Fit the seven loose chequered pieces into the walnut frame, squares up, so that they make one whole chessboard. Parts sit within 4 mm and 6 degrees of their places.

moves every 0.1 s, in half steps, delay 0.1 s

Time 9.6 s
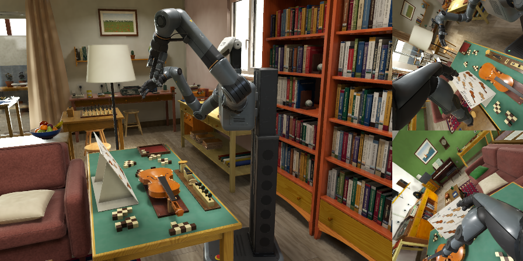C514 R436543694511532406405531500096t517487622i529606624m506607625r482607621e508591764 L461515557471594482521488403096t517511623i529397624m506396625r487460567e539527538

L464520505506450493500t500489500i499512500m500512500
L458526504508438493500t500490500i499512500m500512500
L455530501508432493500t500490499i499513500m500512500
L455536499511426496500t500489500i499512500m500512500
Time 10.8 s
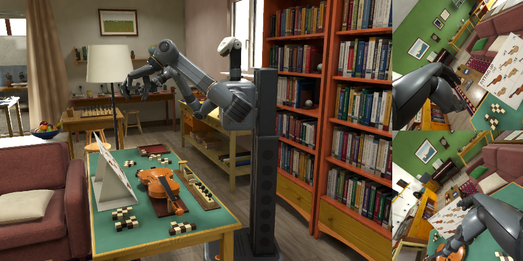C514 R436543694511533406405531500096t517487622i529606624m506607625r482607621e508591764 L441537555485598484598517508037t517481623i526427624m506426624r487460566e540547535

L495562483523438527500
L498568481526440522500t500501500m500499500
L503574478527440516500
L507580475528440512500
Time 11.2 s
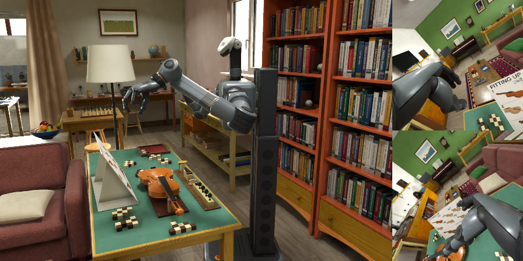C514 R436543694511532406405531500096t517487622i529606624m506607625r482607621e508591764 L439550552471595490578530554039t517481623i526426624m506425625r487460567e545557535

L514584474527440510500
L520586474525442507500
L525588470523444505500e509522504
L531590468520446502500e513522505
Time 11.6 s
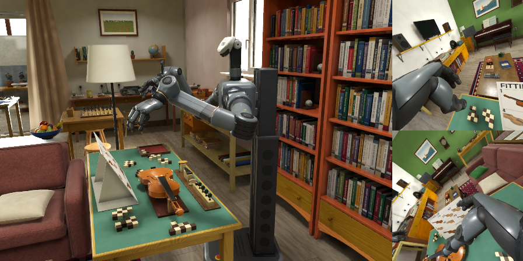C514 R436543694511532406405531500096t517487622i529606624m506607625r482607621e508591764 L442568547466594494544521587039t517481623i526426624m506425624r487460567e547564535

L538592467516448501500e515528507
L544592464514450501500e523534509
L551590462512452500500e528538512
L560588459508456500500e538538514
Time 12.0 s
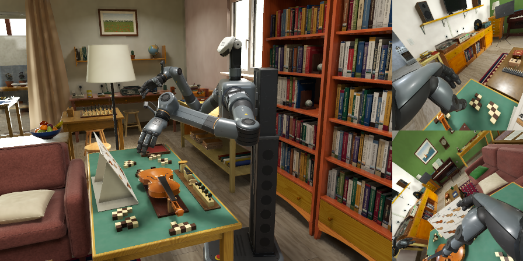C514 R436543694511532406405531500096t517487622i529606624m506607625r482607621e508591764 L450588540466594493507510599039t517481623i526426624m506425624r487460567e551570537

L568588459506460499500e548534516
L574584458504466499500e559530521
L581580456504470499500e568524525
R502500500 L587576453504474499500e576518528
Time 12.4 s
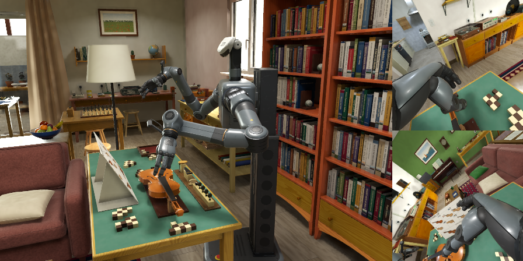C514 R436543694511532406405531500096t517487622i529606624m506607625r482607621e508591764 L464607531469594488477504597039t517481623i526426624m506425624r487460567e561578541

L594572452502480498500e583510532
L598572453503486496500e589500535
L597572455503492495500e584492538
L579584463503496496500e566494534
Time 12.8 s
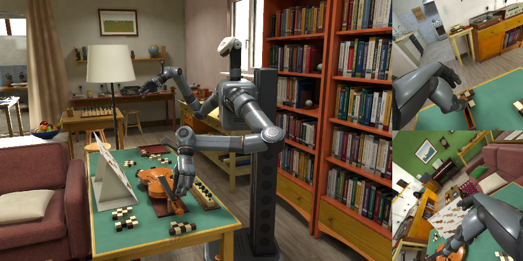C514 R436543694511532406405531500096t517487622i529606624m506607625r482607621e508592764 L485623520472595487462502593039t517481623i526426624m506425624r487460567e579580548

L556598475503500496500e541500527
L533590487e517508516
L513566495e502512509
L502538500502500500500e497510504
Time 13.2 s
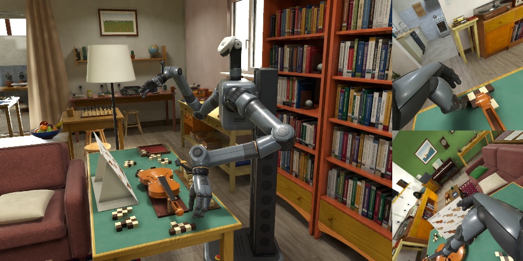C514 R436543694511532406405531500096t517487622i529606624m506607625r482607621e508591764 L498642515475596488462501592039t517481623i526426624m506425624r487460567e589580553

L498516502
L500506500500500500500
hold
hold
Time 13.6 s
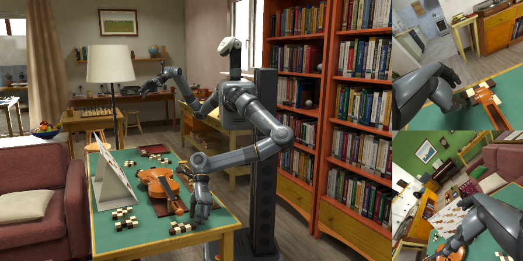C514 R436543695511532406405531500096t517487622i529606624m506607625r482607621e508591764 L498648514475596489462500592039t517481623i526426624m506425624r487460567e589581554

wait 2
L498508502500500498500t500497500i500503500m500503500
L497520504501502496500t501493499r500500499
L496526501t500498500i500501500m500501500r500500499
L496526499500500498500t500494499i500503499m500503499
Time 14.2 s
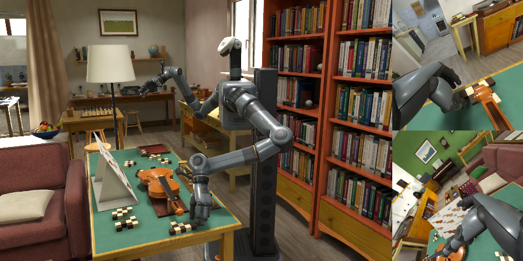C514 R436543695511532406405531500096t517487622i529606624m506607625r482607621e509591764 L498650515476597489462501593033t517477623i526428624m506428624r487460567e587583554

L494520499t501487497i499507499m500507498r500500497
L496512499t500499500i500501500m500501500r500500501
Lt500506501i500498501m500498501
L500502500t499509502r500500502
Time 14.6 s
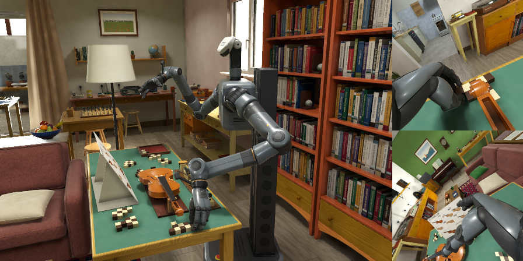C514 R436543694511533406405531500096t517487622i529606624m506607625r482607621e508591764 L497654515477597490462501593021t518469622i525432624m506432623r487460565e586584554

hold
Li500499500
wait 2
Lt500494500i500505500m500505500
Li499509500m500509500
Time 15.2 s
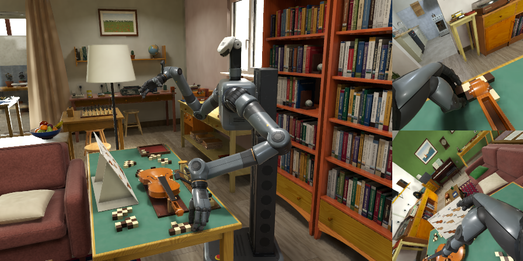C514 R436543694511532406405531500096t517487622i529606624m506607625r482607621e508591764 L497654515477597490462501593033t517478624i526429625m506429624r487460567e585584554

Li500505500m500504500
Lt500496500i499505500m500504500
Lt500496500m500503500
Lt500500499i500501500m500499500
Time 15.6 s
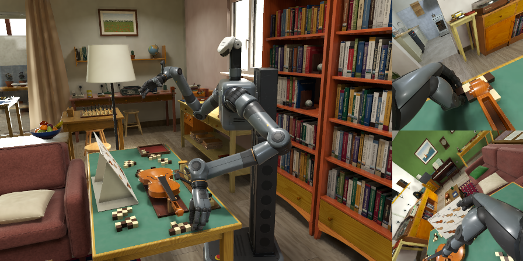C514 R436543694511532406405531500096t517487622i529606624m506607625r482607621e508591764 L497654515477597490462501593020t517472624i525436625m506435624r487460567e586584554

Lt500497499i500502499m500501500r500500499
Lt501492498i500504499m500502499r500500497
Lt501490498i500505499m500504499
Lr500500497
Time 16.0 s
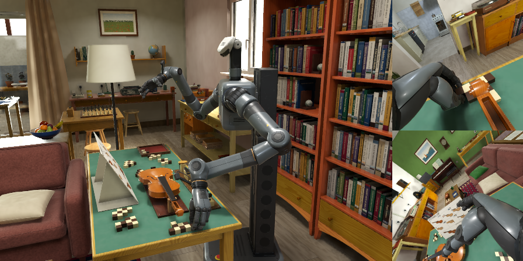C514 R436543694511532406405531500096t517487622i529606624m506607625r482607621e508591764 L497654515477597490462501593016t517470623i525437625m506437624r487460564e586584554

L504498503t501493499i500505499m500504499r500500497
L511498504t501495499m500503499r500500497
L524498511r500500497e520486504
L537498520t501494498r500500497e531482510
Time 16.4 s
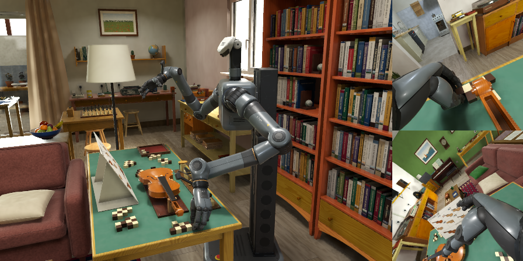C514 R436543694511532406405531500096t517487622i529606624m506607625r482607621e508591764 L500654516477597490462501593016t517470623i525437625m506437624r487460561e588583554

L544498525e538480516
L547500528e541480521
L547500528i500504499r500499499e540480523
L548500526e538478522
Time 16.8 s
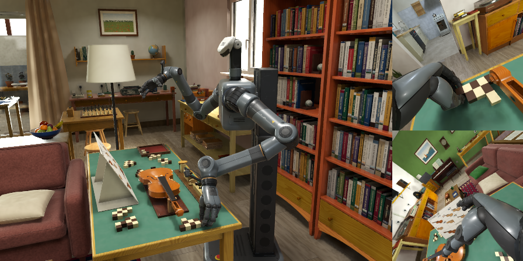C514 R436543694511532406405531500096t517487622i529606624m506607625r482607621e508591764 L508654521477597490462501593016t517470623i525438625m506437624r487460559e594580557

L539500520
L528500514r500499499
L517500508
hold
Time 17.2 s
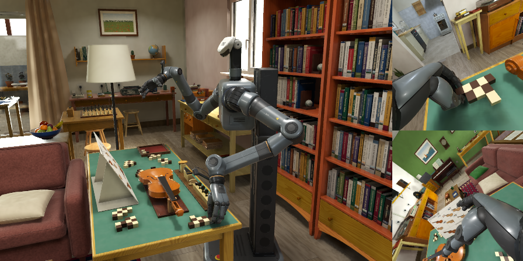C514 R436543694511532406405531500096t517487622i529606624m506607625r482607621e508591764 L516654525477597490462501593016t517470623i525438625m506437624r487458557e602576562

hold
hold
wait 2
Lt500497499i500502499m500501499
L500502500t501500500i500501500m500501500
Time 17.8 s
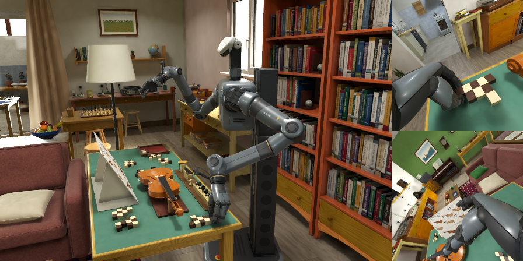C514 R436543694511532406405531500096t517487622i529606624m506607625r482607621e508591764 L516654525477597490462501593016t517470623i525438625m506437624r487458557e602576562

Lt500501500i500499500m500499500
Lt500501500i500498500m500498500
Lt500502500i500497500m500497500
Lt500503500i500497500m500497500
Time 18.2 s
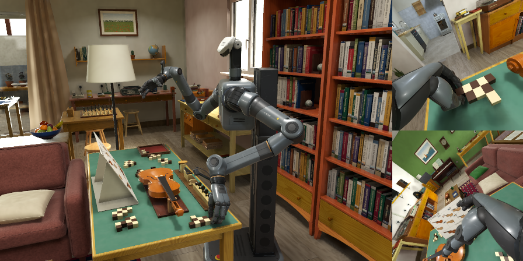C514 R436543694511532406405531500096t517487622i529606624m506607625r482607621e508591764 L516654525477597490462501593020t517472623i525436625m506436624r487458557e602576562

Lt500508500i501490500m500492500r500501503
Lt500513500i501486499m500487500r500501505
Lt500517500i502483499m500483500r500502506
Lt500511500i501489500r500501506
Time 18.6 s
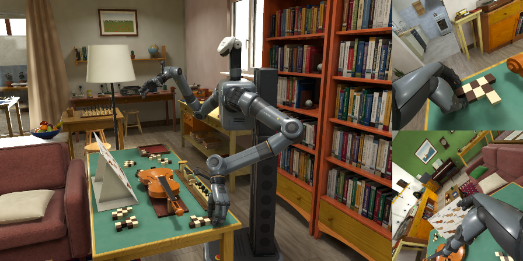C514 R436543694511532406405531500096t517487622i529606624m506607625r482607621e508591764 L516654525477597490462501593042t517482623i526424624m506425624r487459561e602576562

Lt500506500
hold
Lr500500501
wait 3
L500494500
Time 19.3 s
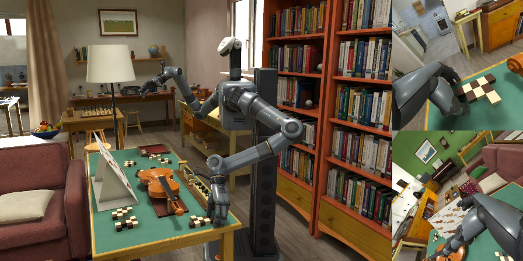C514 R436543694511532406405531500096t517487622i529606624m506607625r482607621e508591764 L516654525477597490462501593059t516491623i527415625m506415624r487460566e602576562

L500480502
L498464500500500498500e511508517
L496446499501502494500e510526529
L489450496505502485500e492530511
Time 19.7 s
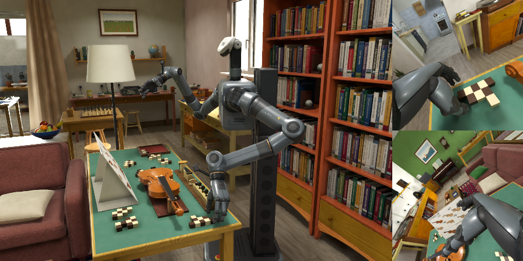C514 R436543694511532406405531500096t517487622i529606624m506607625r482607621e508591764 L516649525478597490462501593059t516491623i527415625m506415624r487460566e603576563

L479472492512504472500
L465492491513504468500
L456500495512504472500e426514442
L458502497508502481500e435504450
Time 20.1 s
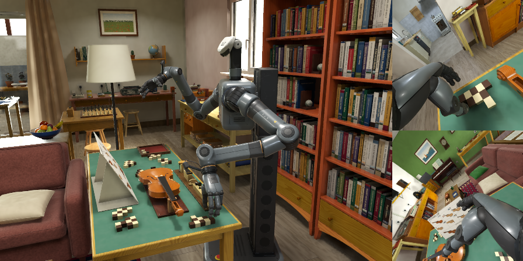C514 R436543694511533406405531500096t517487622i529606624m506607625r482607621e509591764 L511643524496600498465501594059t516491623i527415625m506415624r487460566e596581560

L467508499
L480510500
L492510500
L498506498
